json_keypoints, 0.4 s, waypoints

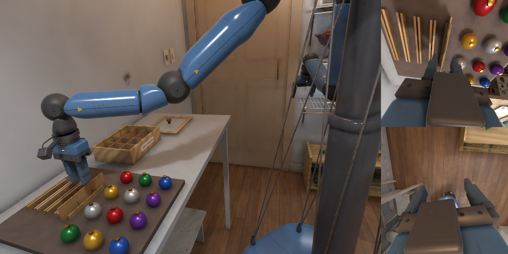R 412 -432 81, 29 -19 -94, -54 -84 0, 94. L 205 808 107, 0 0 -100, -74 -68 0, 34. Base. Camera -489 751 477, 84 -40 -37, -46 -88 -9
{"right": {"points": [377.9, -409.2, 193.4, 443.2, -383.6, 80.6, 381.5, -479.5, 80.7]}, "left": {"points": [204.6, 807.4, 227.0, 185.0, 789.7, 106.9, 224.5, 826.2, 107.1]}, "base": [0.0, 0.0, 0.000]}

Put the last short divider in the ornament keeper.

{"right": {"points": [377.9, -409.4, 193.3, 443.2, -383.7, 80.5, 381.5, -479.6, 80.6]}, "left": {"points": [203.9, 810.3, 184.0, 184.2, 792.4, 64.0, 223.7, 828.9, 64.1]}, "base": [0.1, -0.1, 0.000]}
